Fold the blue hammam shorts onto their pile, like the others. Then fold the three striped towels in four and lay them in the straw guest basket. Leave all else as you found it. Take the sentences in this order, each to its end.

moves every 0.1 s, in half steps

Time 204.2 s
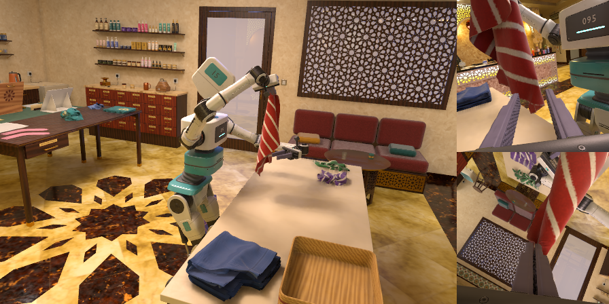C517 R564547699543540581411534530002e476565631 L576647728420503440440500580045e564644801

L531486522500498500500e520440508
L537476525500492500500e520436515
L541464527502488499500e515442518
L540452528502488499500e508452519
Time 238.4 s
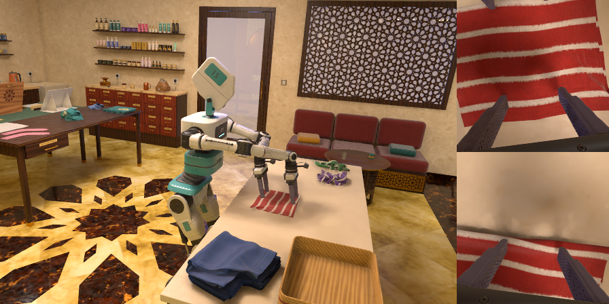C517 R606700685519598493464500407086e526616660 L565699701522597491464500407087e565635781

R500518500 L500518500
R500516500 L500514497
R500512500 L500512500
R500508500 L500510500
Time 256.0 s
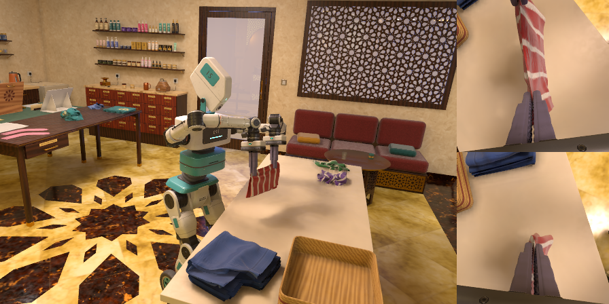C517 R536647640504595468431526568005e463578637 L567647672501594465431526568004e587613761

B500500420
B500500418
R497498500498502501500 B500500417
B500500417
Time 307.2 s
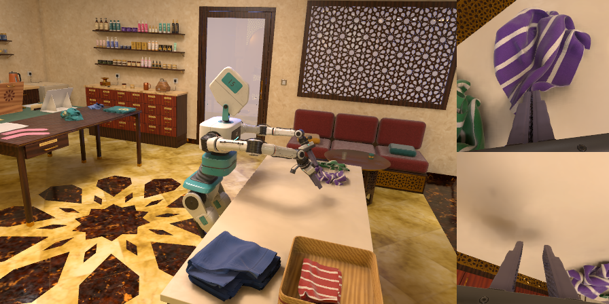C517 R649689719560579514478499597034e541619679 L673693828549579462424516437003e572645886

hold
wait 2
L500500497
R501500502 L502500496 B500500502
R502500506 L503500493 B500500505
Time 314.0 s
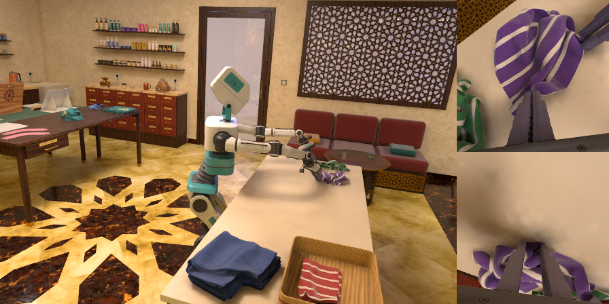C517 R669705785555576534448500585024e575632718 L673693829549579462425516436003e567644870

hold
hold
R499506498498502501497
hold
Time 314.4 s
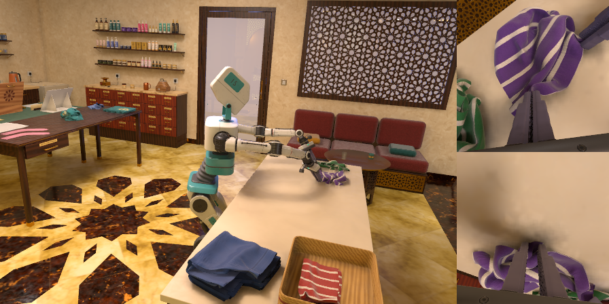C517 R669705785555576533449500586017e575632718 L673693829549579462425516436003e567644870

R499506498498500501497
hold
R500506497500500500497
hold
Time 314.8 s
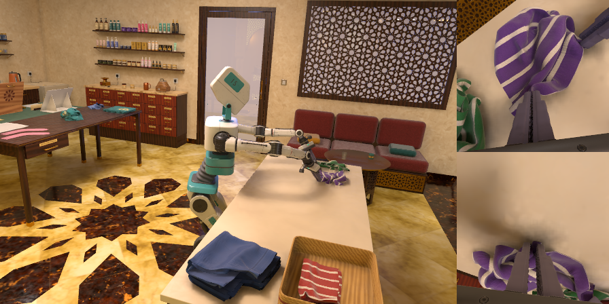C517 R669705785555576534448500586011e575632718 L673693829549579462425516436003e567644870

R499508498498500501497
hold
R499506498498500501497
hold
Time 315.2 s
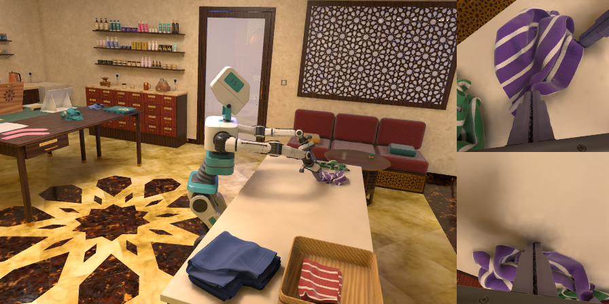C517 R669705785555576534448500586002e575632718 L673693829549579462425516436003e567644870

hold
hold
hold
R499506498
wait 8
R499506498498500501497
hold
hold
R499506498501500502504
hold
hold
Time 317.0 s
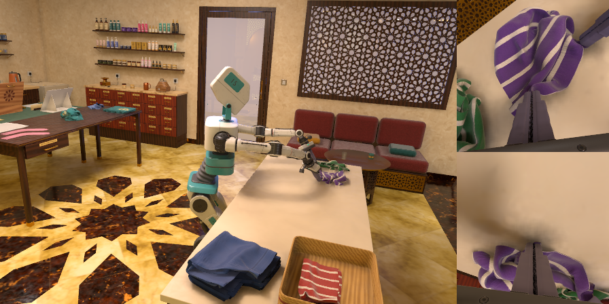C517 R669705785555576534448499585002e575632718 L673693829549579462425516436003e567644870

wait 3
R499506498498500501500
hold
R499506498497498500500 L500500500502502499500
R499506498497496500500 L500500500502504499500
R499506498497496500500 L500502500502504499500
R499506498496494498500 L500500500502504499500
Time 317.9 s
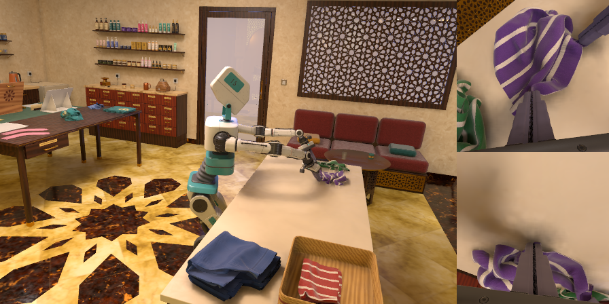C517 R669705785555576534446501584002e575632718 L673693829548579462424517438003e567644870

R499506498494492499500 L497500500503506498500
R499504498494492499500 L498500501504508495500
R499504498493492497500 L498500501504508495500
R498502497493490497500 L496498501503508498500
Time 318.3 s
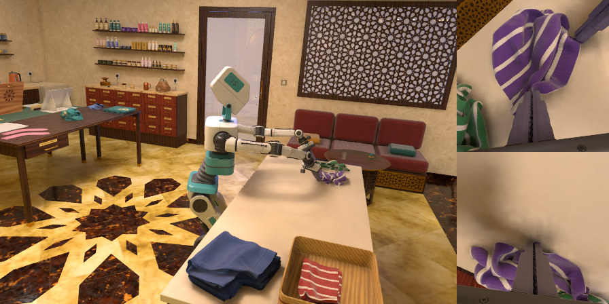C517 R669705785555576535441505581002e575632717 L672693829549578462421521442003e566645871

R498500497493488497500 L496496501505510497500
R498498497494488495500 L496496501505512494500
R499496498493486493500 L496496501505512494500
R499492498491484494500 L494494502505512494500
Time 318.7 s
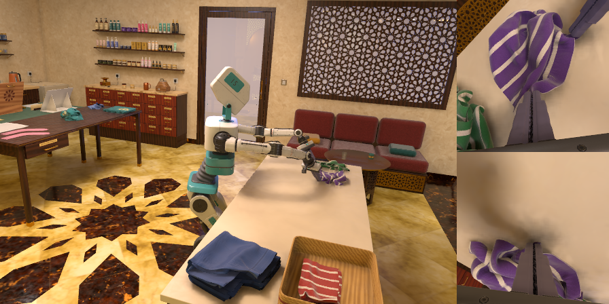C517 R668704785554576536434512574002e575632716 L671692829549578461417526450003e565645872

R499490498492484496500 L494492502507514495500
R498488497491484494500 L491490501507514495500
R497486495490482493500 L490488500507516493500
R497484495490480493500 L490488502509518491500
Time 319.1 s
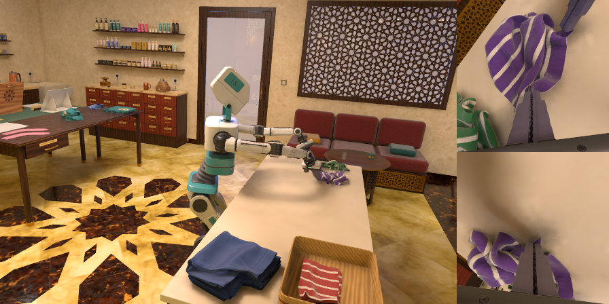C517 R668702784553576537426520564002e575631714 L669690829548578459414532460003e564645875

R496480498490478493500 L488486504507518493500
R495478496490478493500 L488484504509518491500
R495476493489478491500 L485482503509520491500
R494474492489476491500 L485480503509520491500
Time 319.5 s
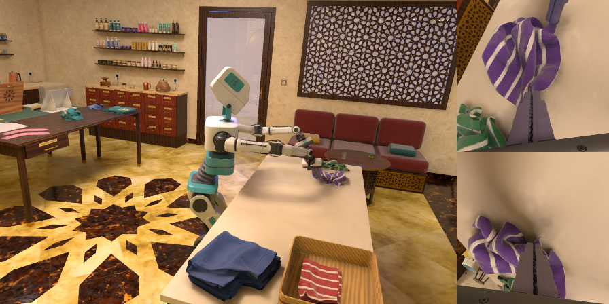C517 R667697783551576539418529550002e574630711 L666686830547577458412540475003e563644878

R493472493487474492500 L485478503510522490500
R493470490487474492500 L483476504510522490500
R493468490486474490500 L482476505509520491500
R493468490486474490500 L481476504509520491500
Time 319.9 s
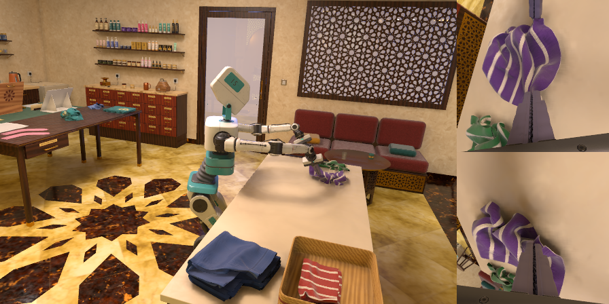C517 R665691781548577542413539529002e574627708 L663681831546577456412548492003e561643882

R492466489487476492500 L481472504504514495500
R492466489489476491500 L481466501499506498500
R490464490489474491500 L478460501497502500500
R490466490487476492500 L474454498497502500500e491480521
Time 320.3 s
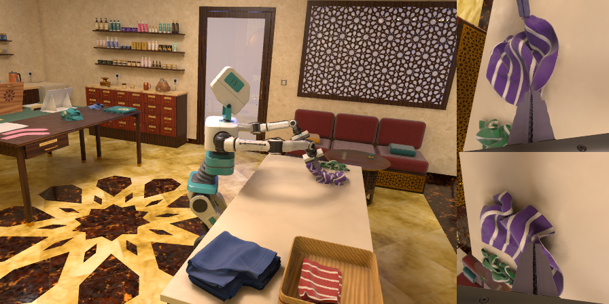C517 R664683779546578543412547509002e573624704 L659674832545576454414550499003e559641886

R490462490491482494500 L473448497
R489458488498488497500 L471442494496502501500
R482452485502494499500 L468438493
R478446486504496499500 L467434491497502500500
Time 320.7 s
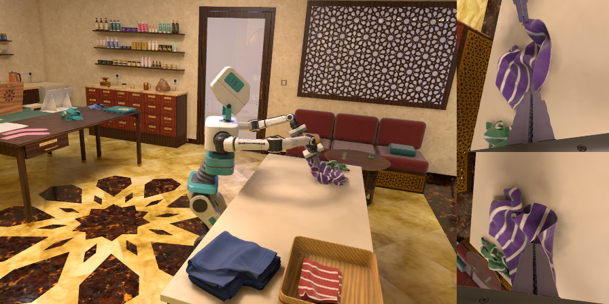C517 R661675776544578544413550498002e571620700 L653663831545575452413550498003e557637890

R472438485504498499500 L465432493497502500500
R468434483506498501500e482464464 L466430490496502501500
R465430481 L464430491
R462428480504496502500 L464432491498504501500
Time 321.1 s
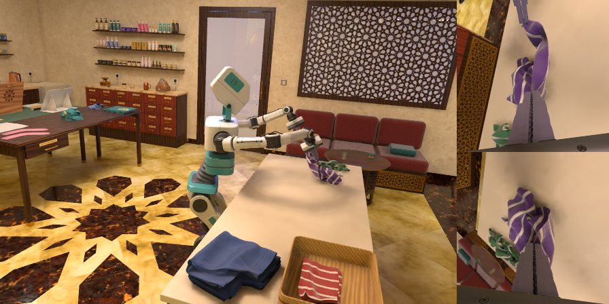C517 R655661773544576548414550499002e567613692 L646648829544574450414550498003e555632892

R457426481506496501500 L463432489496504501500
R456424480 L462434488
R455422481503496500500 L461438490497502500500e495470506
R455424481506496501500 L461440490497502500500e490468510
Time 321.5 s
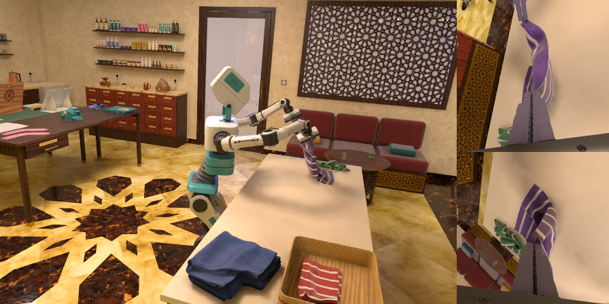C517 R644643768542575551414550499002e561607684 L636632827543573447414550498003e554626894

R456428482506496501500 L463444492e495476503
R454432483 L461446490498502501500e497478500
R454434483503498500500 L460446492e497478500
R456436482503498500500 L460444492498502501500e494474502
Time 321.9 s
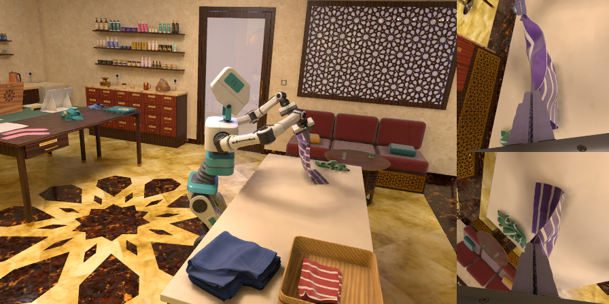C517 R634627764541573555414550499002e555602678 L628620825543572446413550498003e553621894

R456436482503498500500 L458442488497502500500
R454438483503498500500 L459444490
R452436485 L456444490
R451434483501498502500 L455444488498502501500
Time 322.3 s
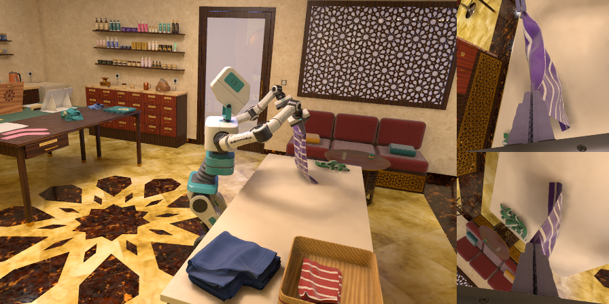C517 R624613761541572556414550499002e550598674 L618607823542572445413550498003e552615894

R450436484 L455446488
R451438486e473476490 L454450491
R449444487503498500500e472476488 L454456491499502498500
R449450487e475482488 L456460490497502500500
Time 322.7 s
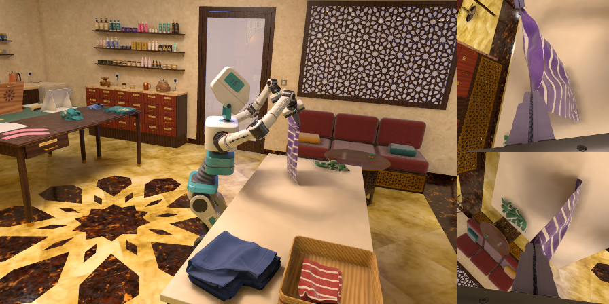C517 R613600758540571558413550499002e544593672 L608596821542571444414550499003e551609893

R452456487 L459466490
R455460488 L460472492
R456468490 L460476492
R457472491503498500500 L463480492498502501500
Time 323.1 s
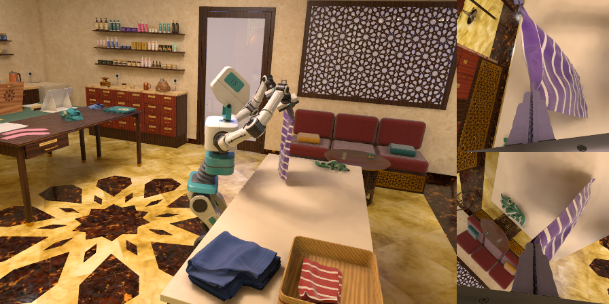C517 R603591755540571558413550498002e540590670 L599590819542571443413550498003e550605893

R460478492 L465484493
R465484493 L469488495
R478492496 L480494497
L492498499499500498500
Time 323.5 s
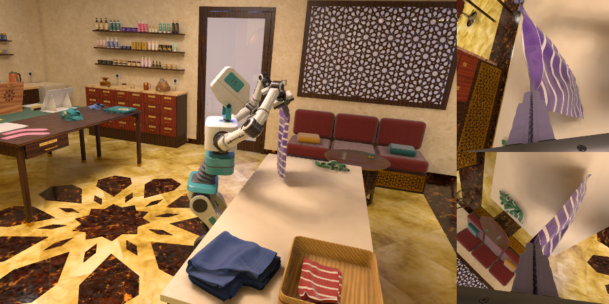C517 R595587754539570559413550499002e537590668 L593587818541570442413550499003e549603893

L500500500
hold
hold
hold
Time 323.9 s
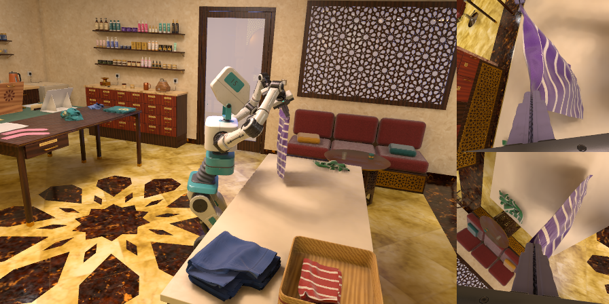C517 R596587754539570559413550498002e537590668 L593587818542570442413550498003e549604894

hold
R486496498 L486498498
R472492495 L475494496
R464490494 L469492498
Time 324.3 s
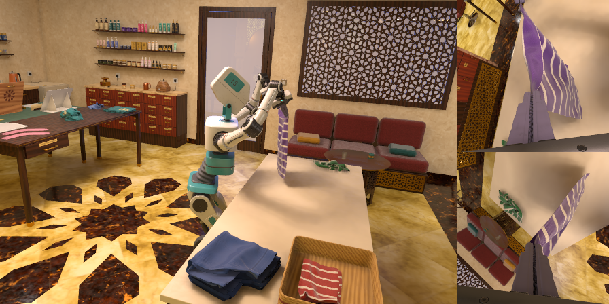C517 R594587754539570559413550498002e536590667 L591587818542570442413550498003e548603894

R467494494 L470494496
R473496497 L475496496e489490505
R473496497 L478498496
R476496497 L482498498
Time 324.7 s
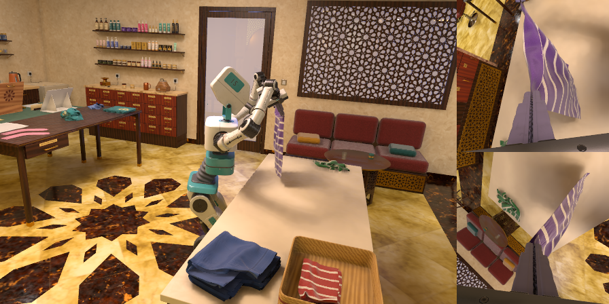C517 R586585753539570559413550498002e533590665 L584585817542570442414550498003e546602895

R480498497 L483498497
R484500499 L486498498
R487498499 L490498500
R493498500 L493500500
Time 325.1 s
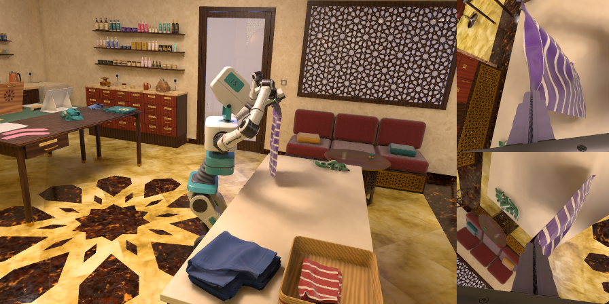C517 R582585752539570559413550498002e532590664 L581585817542570442414550498003e546601895

R497500500 L496500501
hold
hold
hold
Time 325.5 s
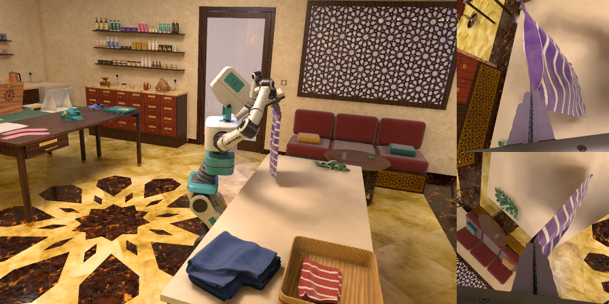C517 R582585752539570559413550498002e531590664 L581585817542570442413550498003e545601896

R500500500
hold
hold
hold
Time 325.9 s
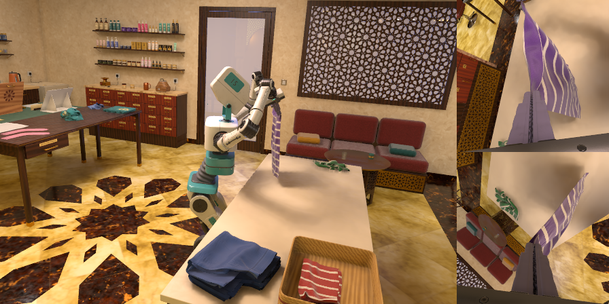C517 R582585752539570559413550498002e531590664 L581585817542570442413550498003e545601896

hold
hold
hold
hold
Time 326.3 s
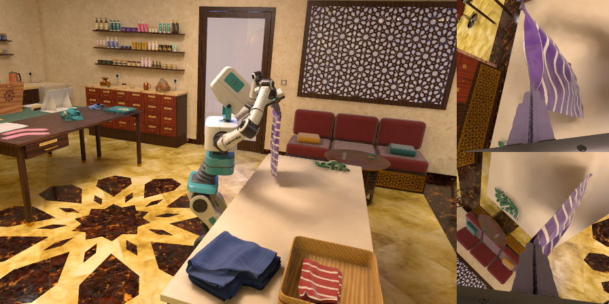C517 R582585752539570559413550498002e531590664 L581585817542570442413550498003e545601896

hold
hold
hold
hold
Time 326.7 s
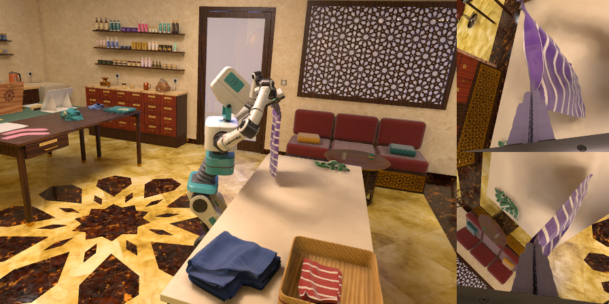C517 R582585752539570559413550498002e531590664 L581585817542570442413550498003e545601896

hold
hold
hold
hold
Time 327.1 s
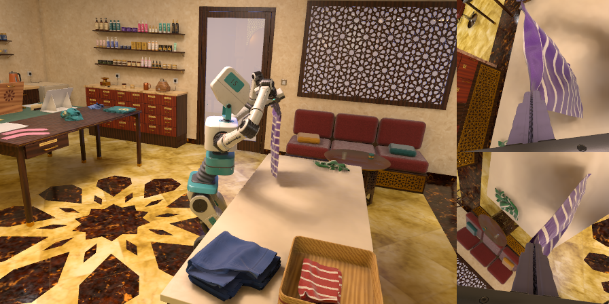C517 R582585752539570559413550498002e531590664 L581585817542570442413550498003e545601896

hold
hold
R500502500 L502502499
R504504499 L504506499
R510510500e495502496 L510512500
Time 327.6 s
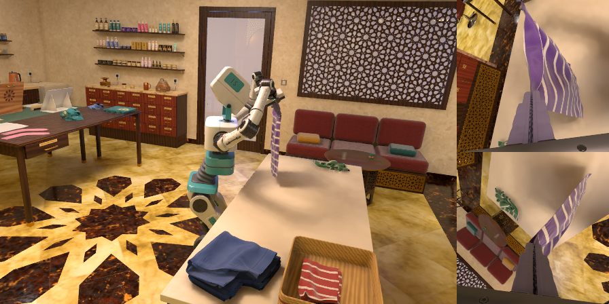C517 R582585752539570559413550498002e531591664 L581585817542570442413550498003e546602896

R516516501 L516516501
R518522502 L520522501
R524528500 L523526501
R530532501 L530532501
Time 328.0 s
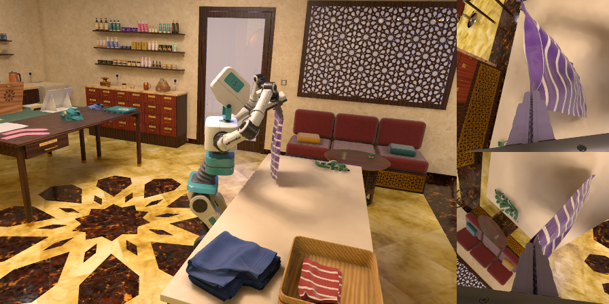C517 R586590752539570559413550498002e532592663 L585590817542570442413550498003e546605897

R536536502 L536538502
R542540500 L543542502
R547544501 L546544502
R550546501499502498500 L550544501502498499500
